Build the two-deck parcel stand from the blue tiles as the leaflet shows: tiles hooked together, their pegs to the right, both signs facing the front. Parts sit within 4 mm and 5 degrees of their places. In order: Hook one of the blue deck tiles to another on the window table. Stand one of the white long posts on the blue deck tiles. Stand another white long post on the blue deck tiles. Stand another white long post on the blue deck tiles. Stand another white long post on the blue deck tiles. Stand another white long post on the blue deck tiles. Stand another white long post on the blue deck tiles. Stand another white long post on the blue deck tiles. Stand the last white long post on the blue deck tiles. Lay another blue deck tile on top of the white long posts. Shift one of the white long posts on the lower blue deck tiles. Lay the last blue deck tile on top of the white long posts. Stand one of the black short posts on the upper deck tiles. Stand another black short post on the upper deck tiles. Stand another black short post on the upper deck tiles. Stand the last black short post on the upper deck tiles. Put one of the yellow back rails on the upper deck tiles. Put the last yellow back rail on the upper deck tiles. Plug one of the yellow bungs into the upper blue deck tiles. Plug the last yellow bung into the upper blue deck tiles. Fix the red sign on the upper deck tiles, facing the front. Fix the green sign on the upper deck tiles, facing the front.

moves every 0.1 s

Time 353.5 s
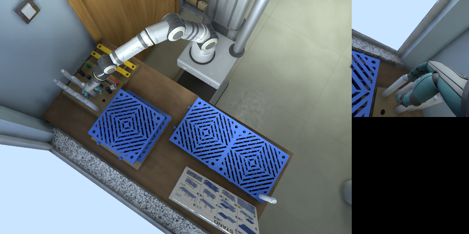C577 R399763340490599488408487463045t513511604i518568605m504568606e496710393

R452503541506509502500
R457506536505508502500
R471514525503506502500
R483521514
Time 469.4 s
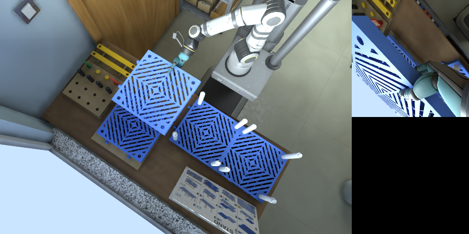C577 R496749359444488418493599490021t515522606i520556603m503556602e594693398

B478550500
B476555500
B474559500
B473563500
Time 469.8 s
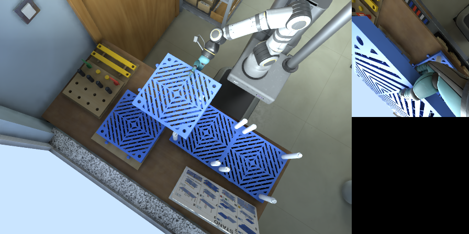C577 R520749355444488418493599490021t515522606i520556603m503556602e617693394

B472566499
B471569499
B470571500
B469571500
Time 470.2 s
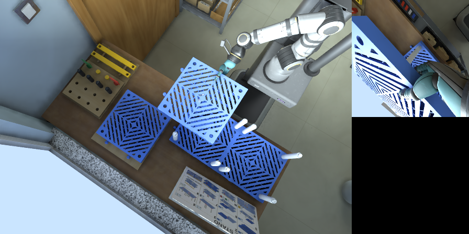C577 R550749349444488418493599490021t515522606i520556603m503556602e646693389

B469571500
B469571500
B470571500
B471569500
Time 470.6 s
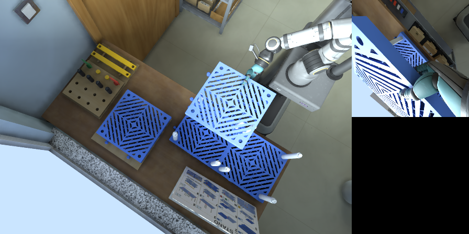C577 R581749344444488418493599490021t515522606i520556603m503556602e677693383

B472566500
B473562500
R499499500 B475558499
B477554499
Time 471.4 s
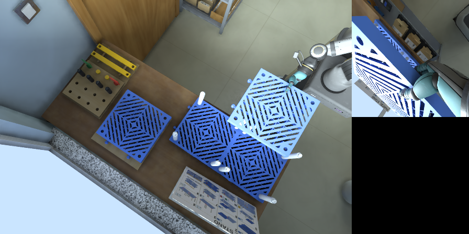C577 R626749336444488418493599490021t515522606i520556603m503556602e725693374

B489525500
B492519500
B495512500
hold
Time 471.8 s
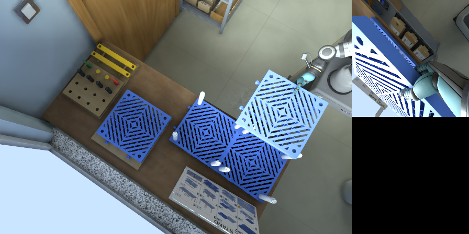C577 R634749334444488418493599490021t515522606i520556603m503556602e733693372

hold
hold
hold
hold
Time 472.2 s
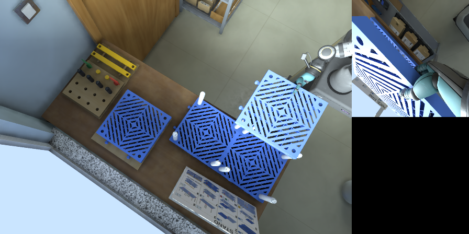C577 R633749334444488418493599490021t515522606i520556603m503556602e734693372

R496500488
R492500476499500501500
R488500459499500502500
R485501449
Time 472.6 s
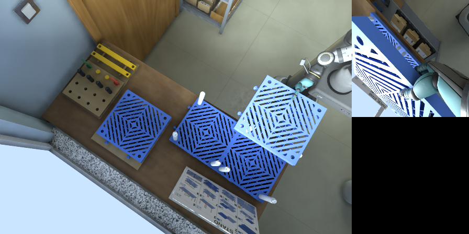C577 R631749325444487418492599489021t515522606i520556603m503556602e731692372

R483501441499500502500
R482501438499500502500
R482501437499500503500
R482501437
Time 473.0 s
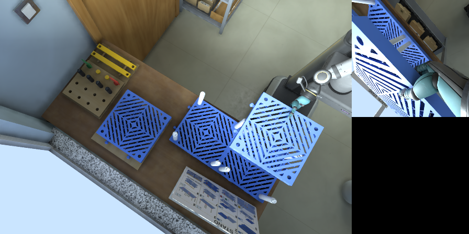C577 R625749304444486418490599489021t515522606i520556603m503556602e722692367

R483502438499500503500
R483505440498501502500
R486514450498501502500
R489524461
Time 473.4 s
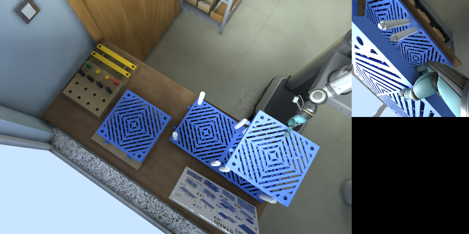C577 R620753284444484419488599488021t515522606i520556603m503556602e711695359

R493530477
R496529489
R498519497
R499509500
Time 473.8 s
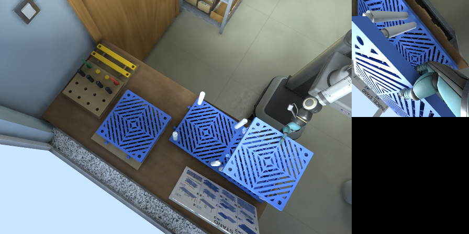C577 R618762280444484419488599488021t515522606i520556603m503556602e705698353

hold
hold
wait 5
R500501501500500501500
R500503501500500502500
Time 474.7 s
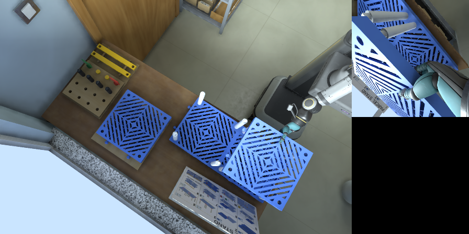C577 R618762280444484419488599489021t515522606i520556603m503556602e705698353

R500507501
R500508500
R499510500
R499510500
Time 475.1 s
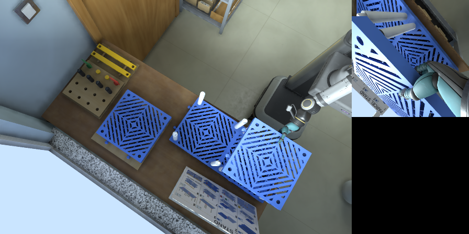C577 R618766280444484419487599489021t515522606i520556603m503556602e704699352

R499511500
R500509500
R500506500
hold
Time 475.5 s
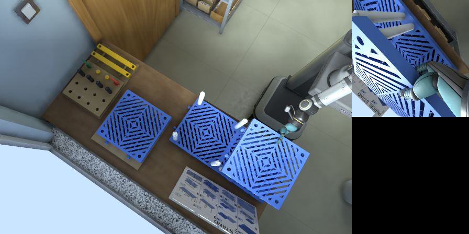C577 R618769280444484419487599489021t515522606i520556603m503556602e702700350

hold
hold
R500499500500500500500t501526492i499487496m501489495
Rt500509498i500496499m500496499
Rt500499500i500501500m500501500
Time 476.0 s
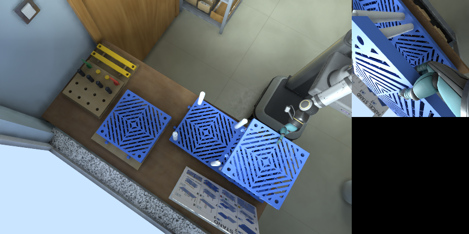C577 R618769280444484419487599489023t515521606i520557604m503556603e702700350

R500499502t500499500i500501500
R507499511t500498500i500501500m500502500
R515499522t500498500i500502500m500502500
R523498533t499494499i500506501m500506501
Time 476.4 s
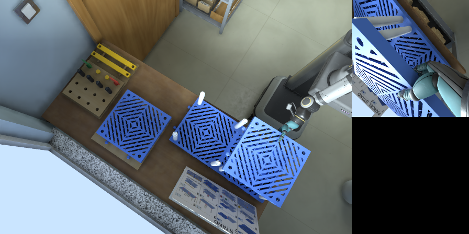C577 R621769285444484419487599489028t515518606i520560604m503559603e704699352

R525497539t498488498i499513501m500512501
R515492537t498491498m500510502
R500484532t498495499i498506501m500506502
R482473527i499500501m501500501
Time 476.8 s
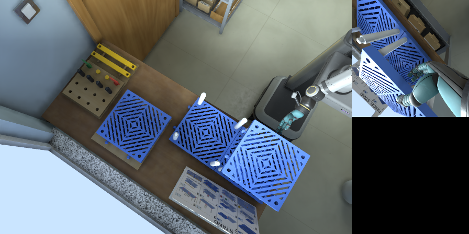C577 R626765297444483419487599489048t513509604i518571605m503570605e711695359

R469464526t499501500i499497500
R462458527
R461457527t500501500
R467463523
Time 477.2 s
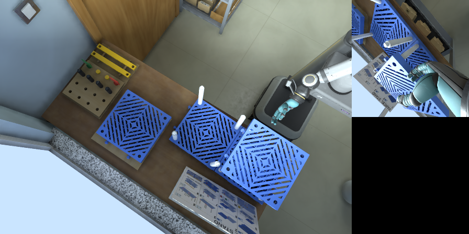C577 R615753305444483419487599489045t513510604i518568605m504568605e712695362

R475472518
R485484510
hold
hold
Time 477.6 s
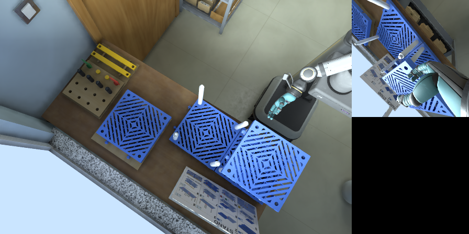C577 R608745309444484419487599489045t513510604i518568605m504568605e710695362

hold
R500500500
hold
hold
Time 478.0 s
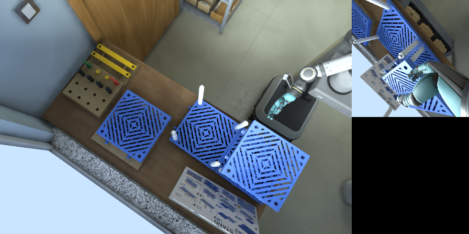C577 R608745310444484419487599489045t513510604i518568605m504568605e710695362

hold
hold
R499500499
hold
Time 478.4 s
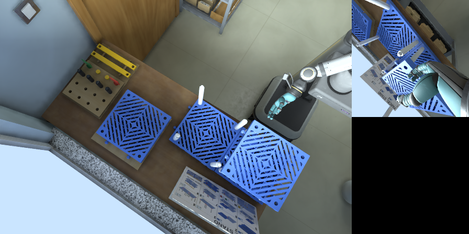C577 R608745309444484419487599489045t513510604i518568605m504568605e710695362

hold
B500499500
R500500500 B502495500
B504489500
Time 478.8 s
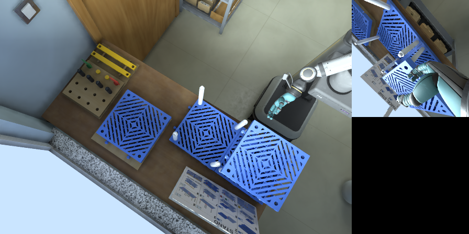C577 R607745310444483419487599489045t513510604i518568605m504568605e709695362

B507482500
B509474500
B512467500
B514461500
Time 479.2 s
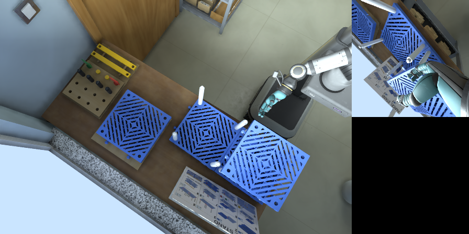C577 R596745313444483419487599489045t513510604i518568605m504568605e699695365

B517456500
B519450500
B520445500
B521440500
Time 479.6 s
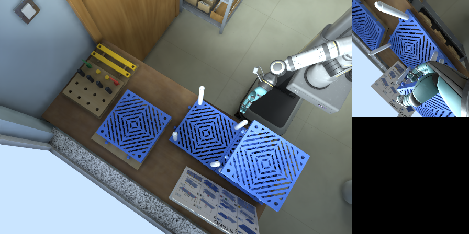C577 R577745317444484419487599489045t513510604i518568605m504568605e679695370

B523436500
B525433500
B526430500
B526428500
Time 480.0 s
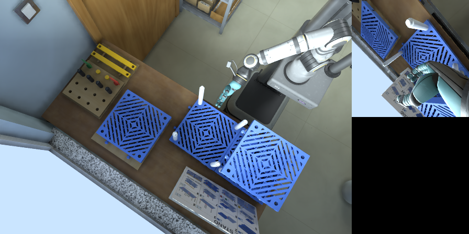C577 R546745325444484419487599489045t513510604i518568605m504568605e651695376

B527427500
B527427500
B527427500
B526428500
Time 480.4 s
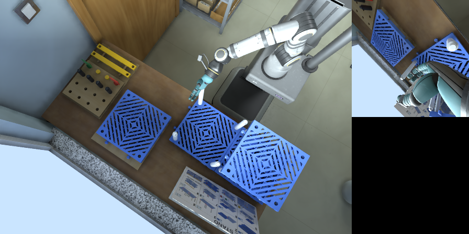C577 R515746332444484419487599489045t513510604i518568605m504568605e621695384

B526429500
B525432500
B524435500
B522439500
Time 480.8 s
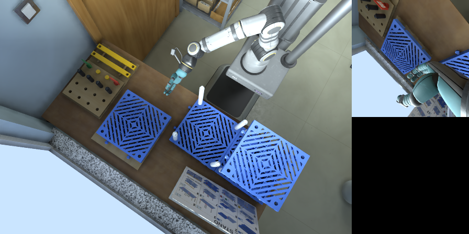C577 R487746339444484419487599489045t513510604i518568605m504568605e592695391

B521443500
B519448500
B517453500
B515459500
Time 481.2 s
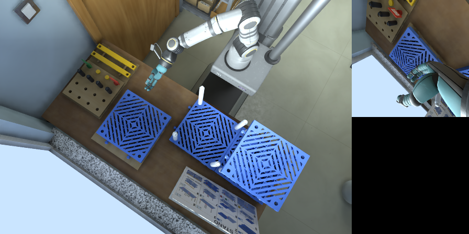C577 R465746344444484419487599489045t513510604i518568605m504568605e570695396

B513465500
B511471500
B508478500
B505486500
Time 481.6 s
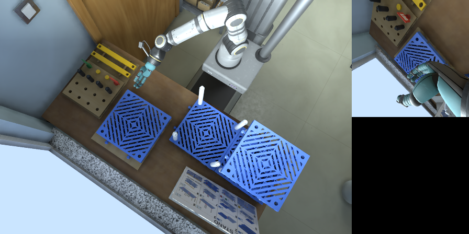C577 R454746347444484419487599489045t513510604i518568605m504568605e557695399

B502493500
hold
hold
hold
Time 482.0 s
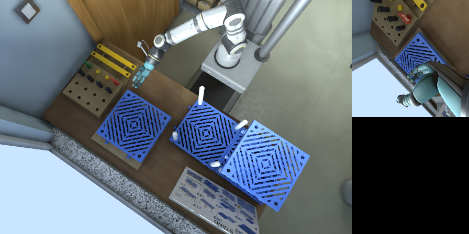C577 R453745347444483419487599489045t513510604i518568605m504568605e555695400

hold
R502508504506493497500t500501500i500499500m500499500
R505517509513486495500t500507500i500493500m500494500
R507528515521478492500t500504500i500495500m500495500
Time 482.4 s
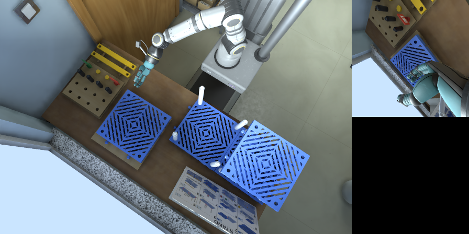C577 R454749349452493413491600497039t513513604i518565605m504565605e554695400

R509534517525473490500t501510499i500494500m500497500
R509533518528470489500t500501500i500499500m500499500
R507527517530469490500t500504500i500496500m500495500
R504517515531469494500t499502500i500496500
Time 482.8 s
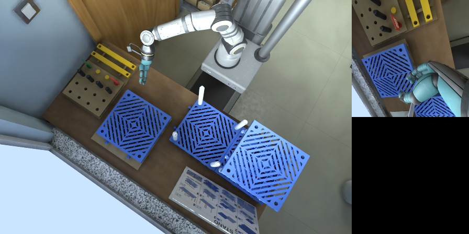C577 R458760354481523404498597523032t513517604i518561605m504563605e545699397

R500508512532469497500t500504500
R493501507532469501500t501511498i500494499m500497499
R486498503531469503500t502523493i499486496m500493498
R477499498530470507500t500501500i500499500m500499500
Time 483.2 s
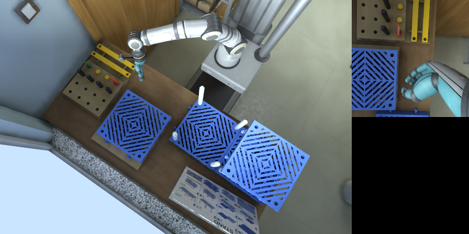C577 R457763358518561423480579558007t514532601i517550603m504555604e535706391

R471504494529470509500t499493502i500504501
R465517491528470512500
R462531490526471514500
R461544489523472516500
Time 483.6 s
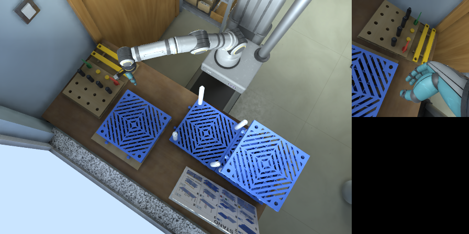C577 R446770357530585456448553567022t512522604i518557605m504557605e524720383

R461552490520474517500
R463556489518476517500
R465557490516478516500
R474551492511483512500
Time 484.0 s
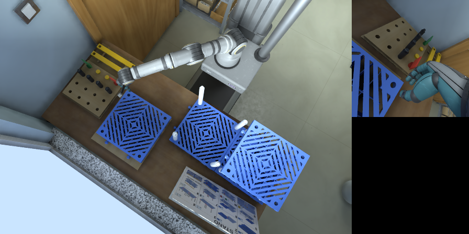C577 R433790354521596484423527557023t512521605i518557605m504557605e519734377

R483543495507489508500
R492527498
hold
hold
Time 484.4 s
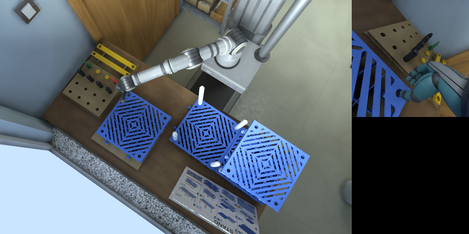C577 R430799353518598489418521553023t512521605i518557605m504557605e518740375

R500500500
hold
R502498500t500497500i500503501m500503501
R510489501500501500500t500492500i500509501m500509501
R521479503500502500500t500490500i500510500m500510500
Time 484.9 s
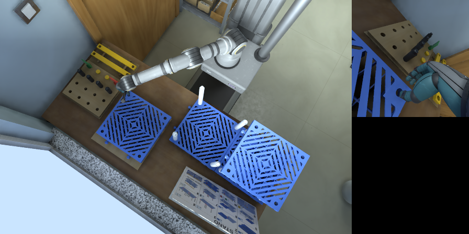C577 R431798353517598489418521553028t512519605i518560606m504560606e519738374

R534466505500503501500
R543459506499503501500
R549455507499503500500
R550454507499503500500
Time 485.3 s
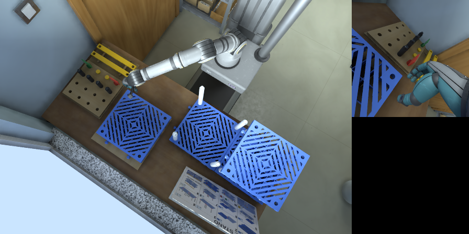C577 R444785355516598487419520556043t512511605i518568605m504568605e532718373

R550454508500504500500
R550454507500504500500
R551455507500504500500
R553457508500504499500
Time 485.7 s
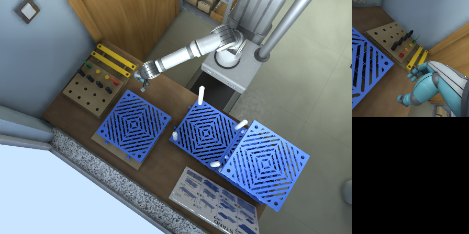C577 R461770358514598485422520559044t512511605i518568605m504568605e548703379

R556464508500504500500
R560472508500505500500
R564483507500506500500
R566491506500507500500
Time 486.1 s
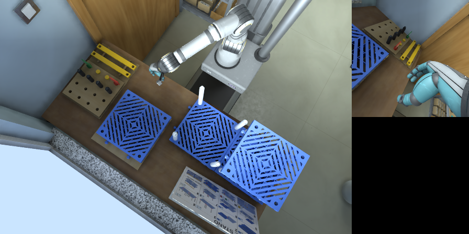C577 R481759361512598484425520563044t512511605i518568605m504568605e563694394

R567497502500507500500
R567499498500508501500
R567499492500509501500
R566499486500510501500
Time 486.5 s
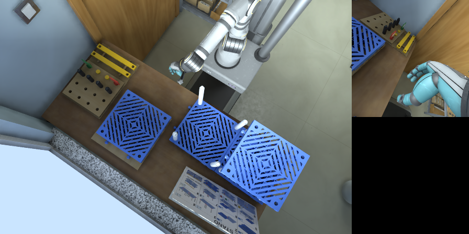C577 R505759361509598482430519569044t512511605i518568605m504568605e570693412

R565499481499511501500
R562500478499511501500
R552505478499509501500
R540512481500507501500
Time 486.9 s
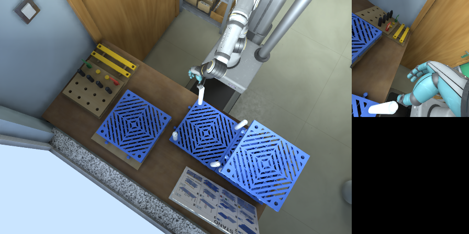C577 R524759355505598480438519576044t512511605i518568605m504568605e572693416

R524521485
R512525489
R503520494
hold
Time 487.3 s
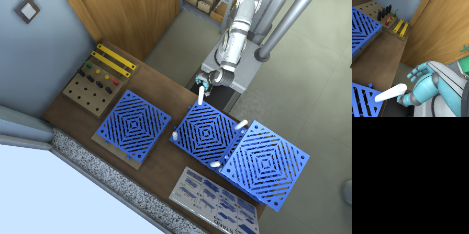C577 R532767350503598480442518579044t512511605i518568605m504568605e572692411

hold
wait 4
R499500499
hold
hold
